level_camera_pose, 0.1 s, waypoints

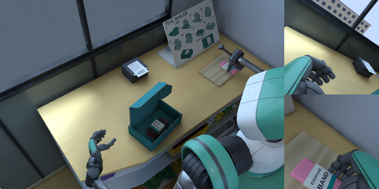R 524 1128 1097, -9 99 10, 72 -1 70, 41, tips 16 19 124, 21 76 125, 4 75 125, -13 74 122, -27 73 109. L -158 1063 603, 61 33 72, 77 -1 -64, 48, tips 15 -15 124, 21 -78 126, 4 -78 125, -13 -79 122, -27 -81 110. Base. Camera 1205, 0 78 62, 100 0 0
R631782524491599510572499570041t500500500i500500500m500500500r500500500l500500500 L460766401561533572577499436048t500500500i500500500m500500500r500500500l500500500 B500500500

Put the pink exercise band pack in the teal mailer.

R632780519491599510572500570027t500514498i500492499m500496499r500497500 L460766401560533573578499437049t500500501 B500501500
